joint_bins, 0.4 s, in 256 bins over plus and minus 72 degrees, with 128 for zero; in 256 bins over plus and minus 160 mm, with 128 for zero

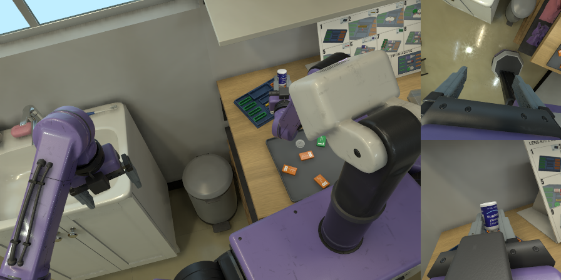R joints 108 -10 5 91 -115 -90 -166, 661 -256 928, 89 -45 -3, -45 -89 0, 31. L joints 159 80 60 120 9 -158 -67, 340 341 1205, 0 0 -100, 0 -100 0, 94. Torso joints 768. Base. Camera -71 197 1827, 56 -12 -82, -39 -91 -14

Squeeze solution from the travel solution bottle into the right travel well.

128 128 128 128 128 128 128 3 128 128 128 128 128 128 128 255 128 128 128 128
